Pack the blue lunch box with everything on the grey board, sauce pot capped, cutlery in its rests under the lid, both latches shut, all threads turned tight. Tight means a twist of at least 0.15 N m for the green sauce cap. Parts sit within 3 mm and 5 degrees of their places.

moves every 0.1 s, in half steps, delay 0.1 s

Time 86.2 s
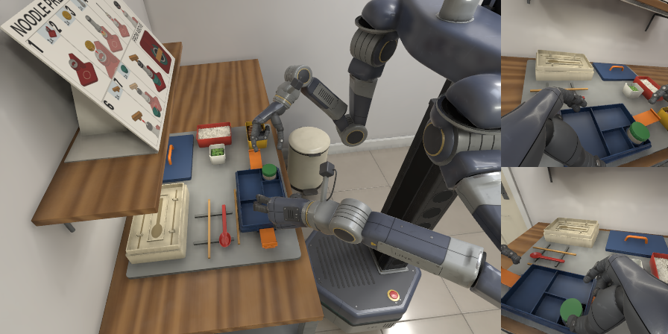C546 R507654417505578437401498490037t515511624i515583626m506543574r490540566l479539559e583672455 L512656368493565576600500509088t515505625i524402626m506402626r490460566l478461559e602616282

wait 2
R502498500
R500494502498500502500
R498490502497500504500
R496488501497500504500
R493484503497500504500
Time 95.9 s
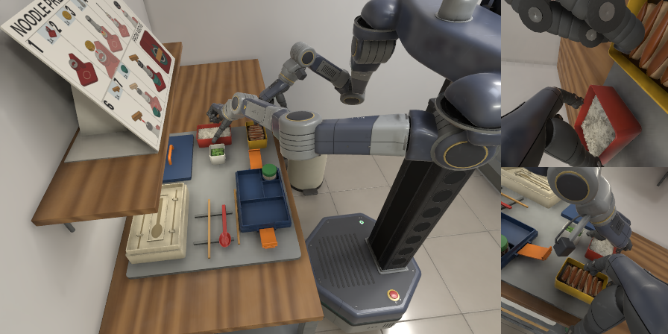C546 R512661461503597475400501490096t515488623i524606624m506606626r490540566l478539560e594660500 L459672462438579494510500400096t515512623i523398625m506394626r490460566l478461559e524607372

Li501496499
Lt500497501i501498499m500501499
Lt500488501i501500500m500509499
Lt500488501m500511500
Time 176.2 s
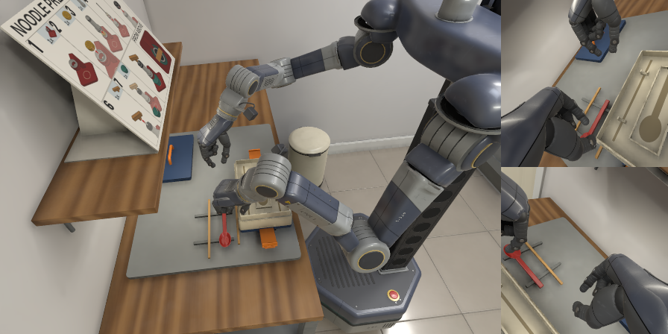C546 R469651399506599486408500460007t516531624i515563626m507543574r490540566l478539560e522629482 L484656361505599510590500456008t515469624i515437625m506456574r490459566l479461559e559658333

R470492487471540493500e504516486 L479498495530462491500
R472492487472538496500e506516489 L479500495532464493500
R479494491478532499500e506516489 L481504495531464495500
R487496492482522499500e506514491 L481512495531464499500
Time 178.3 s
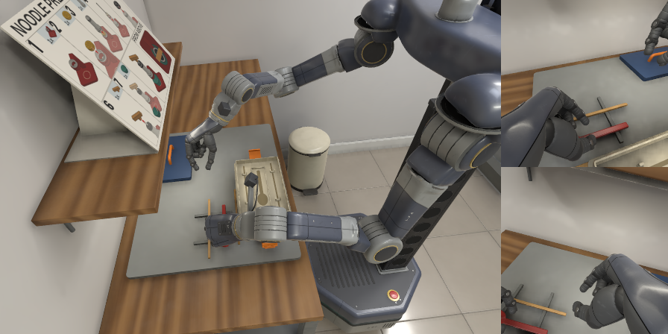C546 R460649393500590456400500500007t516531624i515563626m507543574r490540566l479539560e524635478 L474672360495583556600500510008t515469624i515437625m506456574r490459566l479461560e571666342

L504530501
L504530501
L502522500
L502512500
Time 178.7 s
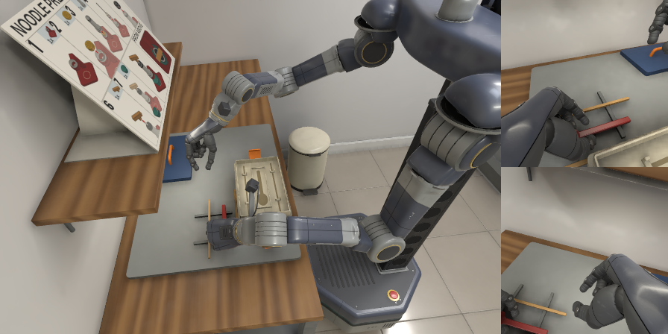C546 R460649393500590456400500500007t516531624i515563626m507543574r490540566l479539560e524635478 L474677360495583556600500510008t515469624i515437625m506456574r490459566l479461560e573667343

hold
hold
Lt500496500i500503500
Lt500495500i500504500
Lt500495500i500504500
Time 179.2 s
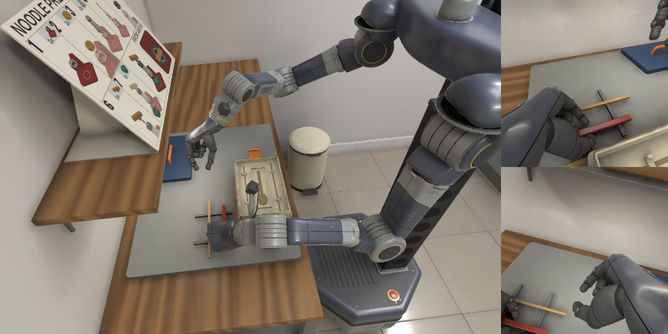C546 R460649393500590456400500500007t516531624i515563626m507543574r490540566l479539560e524635478 L474678360495583556600500510006t515468624i516438625m506456574r490459566l479461560e574668343

Lt500495500i500504500
Lt500495500i500504500
Lt500498499i500502499
Lt501494498i501506498m500500498r500500499l500500498
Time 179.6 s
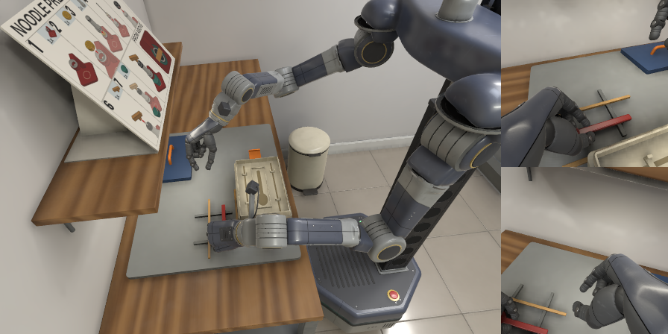C546 R460649393500590456400500500007t516531624i515563626m507543574r490540566l479539560e524635478 L474678360495583556600500510000t515464625i516441626m506456574r490459566l479461560e574668343

Li501507497m500500497r500500497
Lt501492498i501507498l501500497
Lm500500497r500500497
Lm500500497r500500497l501499497
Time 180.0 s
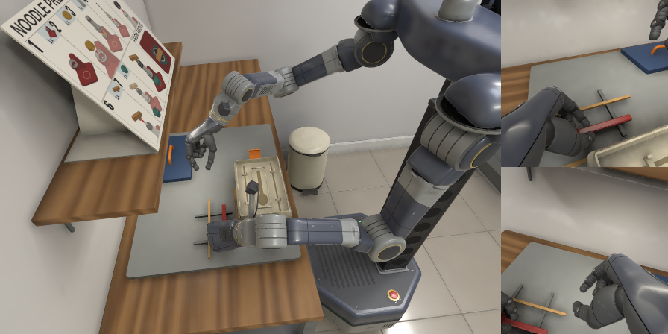C546 R460649393500590456400500500007t516531624i515563626m507543574r490540566l479539560e524635478 L474678360495583556600500510000t515464625i516442625m506456572r490459563l479461557e574668343

hold
Lm500500497r500500497l500500498
L502496500m500500497r500500497l500500498
L502482500
L502462500m500500497r499499498l500499499
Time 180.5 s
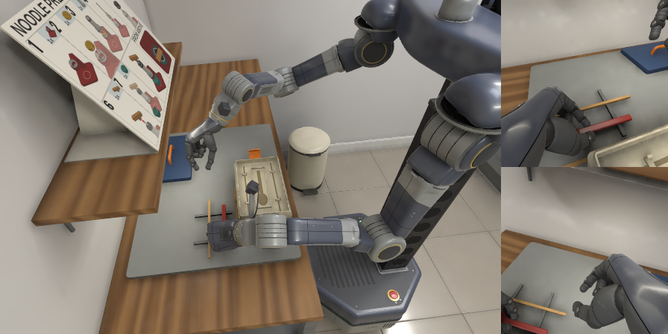C546 R460649393500590456400500500007t516531624i515563626m507543574r490540566l479539560e524635478 L474678361495583556600500510000t515463625i516441625m506455568r490460560l479460554e574668343

L502442500
L504428503500502502500
L514420512
L528420525
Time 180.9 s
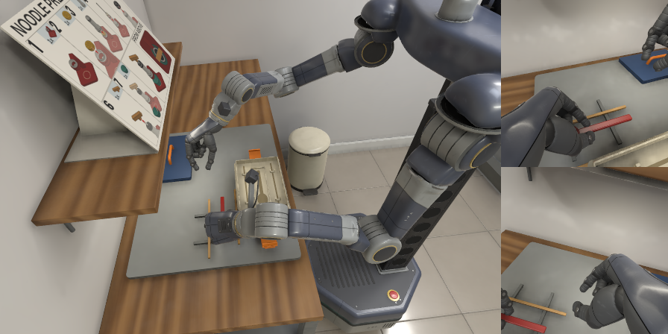C546 R460649393500590456400500500007t516531624i515563626m507543574r490540566l479539560e524635478 L474667361494583556600500510000t515463625i516441625m506455565r490459558l479459553e569666341

L546444542
L564476557
L571500564
L569512562
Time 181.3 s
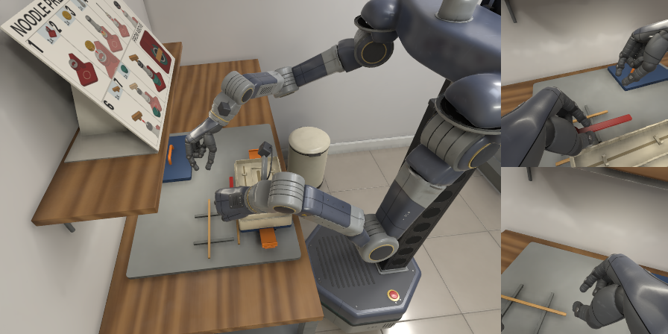C546 R460649393500590456400500500007t516531624i515563626m507543574r490540566l479539560e524635478 L484655369494583556600501509000t515463625i516441625m506455565r490459558l479459553e570666343

L562514556
L553512547
L539508535
L528506525
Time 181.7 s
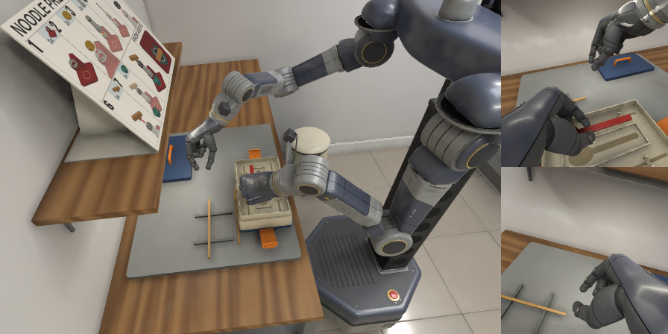C546 R460649393500590456400500500007t516531624i515563626m507543574r490540566l479539560e524635478 L497658381494583556600501510000t515463625i516441625m506455565r490459558l479459553e582670349

L516502513502502498500
L505500505
hold
hold
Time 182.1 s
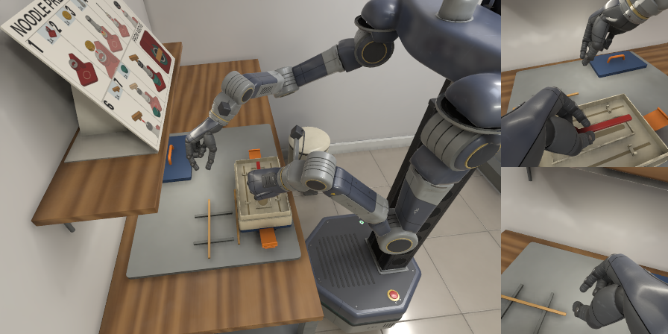C546 R460649393500590456400500500007t516531624i515563626m507543574r490540566l479539560e524635478 L501658385495582557600500509000t515463625i516441625m506455565r490459558l479459553e585671350

L502514498498500500500
L502528498498498500500
L502530500
L502522500
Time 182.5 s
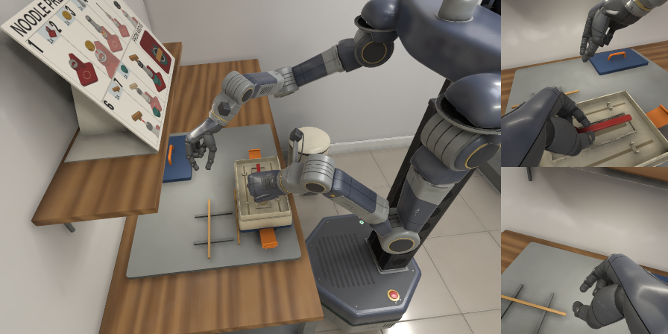C546 R460649393500590456400500500007t516531624i515563626m507543574r490540566l479539560e524635478 L501662385495583556600500509000t515463625i516441625m506455565r490459558l479459553e588671350

L502510500
hold
L502500500
hold
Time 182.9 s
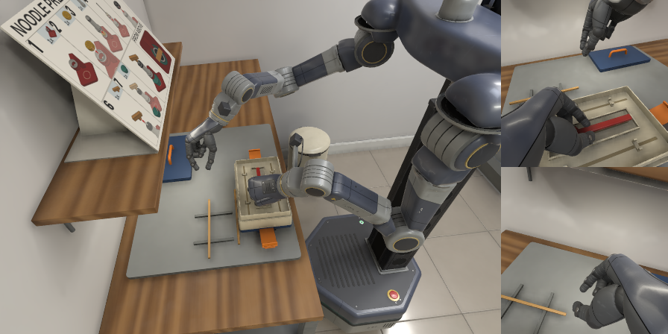C546 R460649393500590456400500500007t516531624i515563626m507543574r490540566l479539560e524635478 L501665385495583556600500509000t515463625i516441625m506455565r490459558l479459553e590672351

Lt500495498i501505498r500499499l500499499
Lt500498499i500502499r500499500l500499500
L502498500t500501500i500499500r500501500l500501500
Lt500502500i500498500r500501500l500501501
L502496500t500503500i500498500
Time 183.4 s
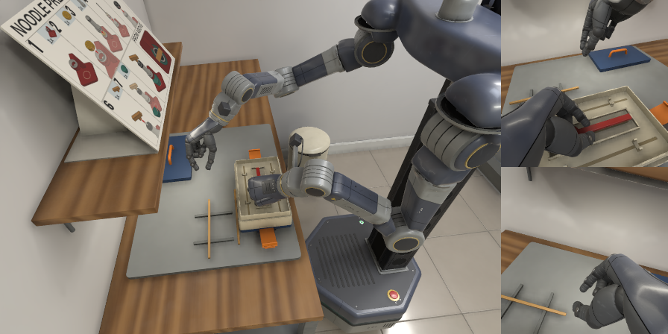C546 R460649393500590456400500500007t516531624i515563626m507543574r490540566l479539560e524635478 L501665385495583556600500510001t515464624i516441625m506455565r490458558l478459553e590672351

hold
L500492500
L501476496t500502500i500501500m500500501r500500501
L496458487t500502500i499500500m500501503r500500502l501500502
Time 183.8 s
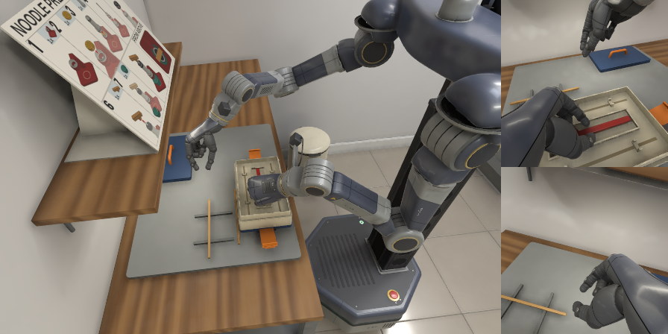C546 R460649393500590456400500500007t516531624i515563626m507543574r490540566l479539560e524635478 L501664385495583556600500510004t515466624i516439625m506455565r490459558l478460553e589672351

L482456459500496500500m500501505r500502503l501502503
L469466430500492500500m500499504r500500505l501502503
L463484413502492500500m500499504r500500504l501502503e462490472
L460502409502492502500m500500502r500499503l500500502e474492472
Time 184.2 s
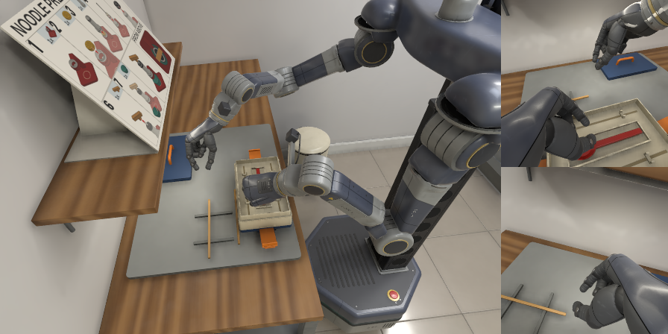C546 R460649393500590456400500500007t516531624i515563626m507543574r490540566l479539560e524635478 L496656376493583556599500513006t515468624i515439625m506456569r490461561l479461556e580670348

L462516411500492502500m500500502r500500502l500500502e483492477
L465526415500492500500m500500502r500500502
L471550431500494500500m500500502r500500502l501500501
L479570452500496500500l501499501
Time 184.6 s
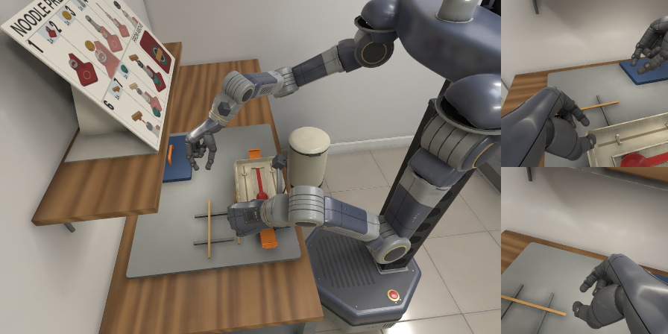C546 R460649393500590456400500500007t516531624i515563626m507543574r490540566l479539560e524635478 L487659356490582556598500518006t515468624i515439625m506456572r490460565l478462558e576668342

L490568476m500501501
L499552494
L502528500m500500501
L502508500
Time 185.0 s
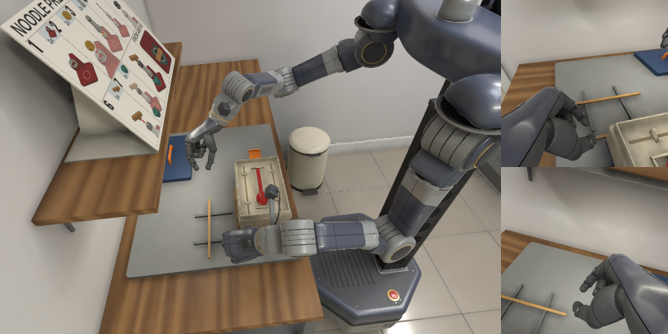C546 R460649393500590456400500500007t516531624i515563626m507543574r490540566l479539560e524635478 L484673350489582556598500520006t515468624i515439625m506457574r490460566l479461559e581670344

hold
hold
L501512504
L501526504500500502500
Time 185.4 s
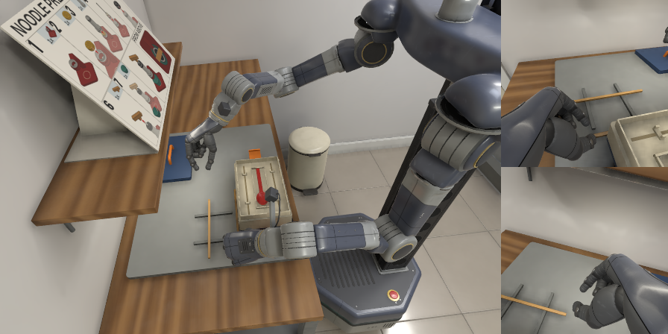C546 R460649393500590456400500500007t516531624i515563626m507543574r490540566l479539560e524635478 L484674350489582556598500520006t515468624i515439625m506456574r490460566l479461559e581670345

L501526504
L502520502
L502512500
hold
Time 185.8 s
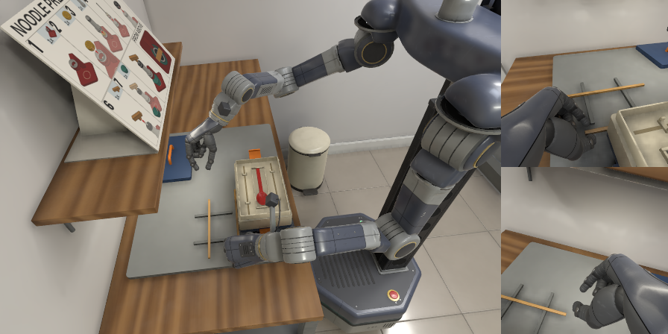C546 R460649393500590456400500500007t516531624i515563626m507543574r490540566l479539560e524635478 L484679350488582556598501520006t516468624i515439625m506456574r490460566l479461559e584671346

Lt499500500
Lt499496500i501504500
hold
Lt499495500i501505500
Lt499494500i500505500
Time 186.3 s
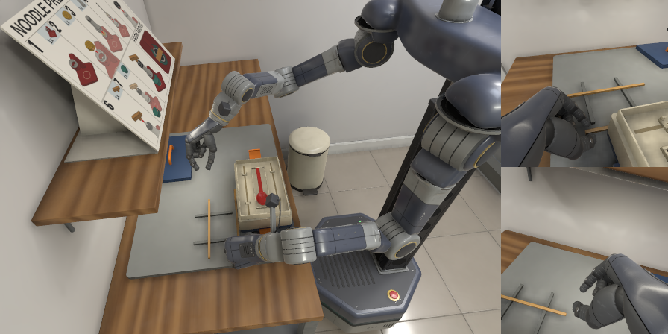C546 R460649393500590456400500500007t516531624i515563626m507543574r490540566l479539560e524635478 L484680350488582556598501520004t516467625i516441625m506456574r490460566l479461559e584671346

Lt499494499
Lt498493499i500505500
Lt499492499i501504500
hold
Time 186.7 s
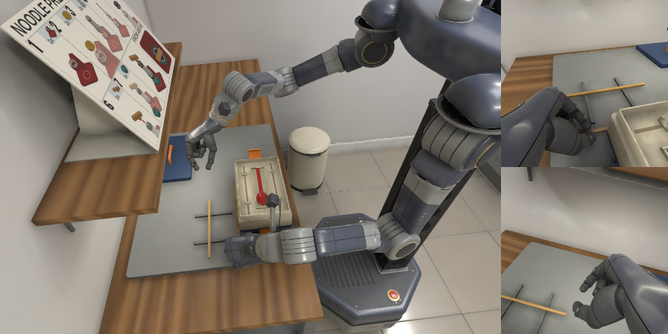C546 R460649393500590456400500500007t516531624i515563626m507543574r490540566l479539560e524635478 L484679350488582556598500520000t517464625i516446626m506456574r490460566l479461559e584671346

Lt499496499i501504499
Lt499492497i501508497m500500498r500500498l500500499
Lt499491496i501508497m500500497r500500497l500500497
L502502498t499489496i501509497
